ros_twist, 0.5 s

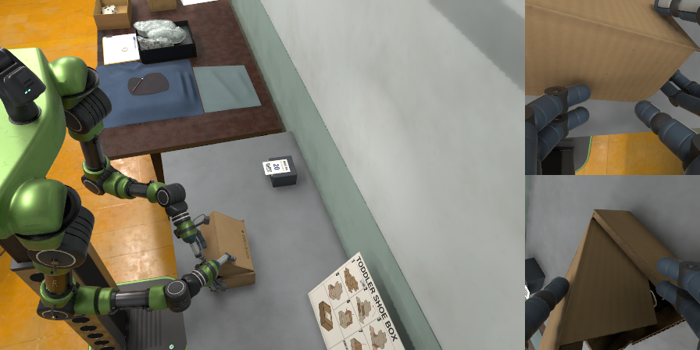R 446 -125 147, 53 36 -77, -54 -56 -63, 78, tips 0 -48 145, 12 47 147, -12 47 147. L 367 -56 185, 32 -27 -91, 7 -95 30, 40, tips 0 29 145, 12 -28 146, -12 -28 146. Base. Camera 430 -758 1444, 13 62 -77, 98 -17 3

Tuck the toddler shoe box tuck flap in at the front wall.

right_twist: {linear: {x: -0.018, y: -0.002, z: -0.019}, angular: {x: -0.05, y: 0.11, z: 0.05}}
right_gripper: {position: 0.077}
right_thumb: {thumb_x: 0.000, thumb_y: 0.000, thumb_z: 0.000}
right_index: {index_x: 0.000, index_y: 0.000, index_z: 0.000}
right_middle: {middle_x: 0.000, middle_y: 0.000, middle_z: 0.000}
left_twist: {linear: {x: 0.019, y: 0.000, z: -0.061}, angular: {x: 0.01, y: -0.16, z: 0.00}}
left_gripper: {position: 0.040}
left_thumb: {thumb_x: 0.000, thumb_y: 0.000, thumb_z: 0.000}
left_index: {index_x: 0.000, index_y: 0.000, index_z: 0.000}
left_middle: {middle_x: 0.000, middle_y: 0.000, middle_z: 0.000}
cmd_vel: {linear: {x: 0.000, y: 0.000}, angular: {z: 0.000}}
